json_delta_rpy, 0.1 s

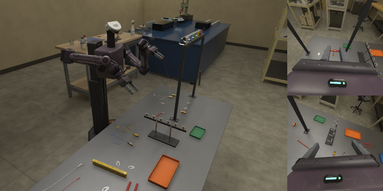R 426 -471 338, 77 -16 -61, 2 -96 28, 110. L 527 -65 470, 89 -18 -42, -19 -98 0, 29. Base. Camera 799 -1629 979, -22 85 -48, 96 27 3

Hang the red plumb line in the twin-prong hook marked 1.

{"left": {"position": {"x": -1.7, "y": 0.1, "z": 10.6}, "rotation": {"roll": -0.1, "pitch": -0.3, "yaw": -0.3}, "grip": 0.17}}
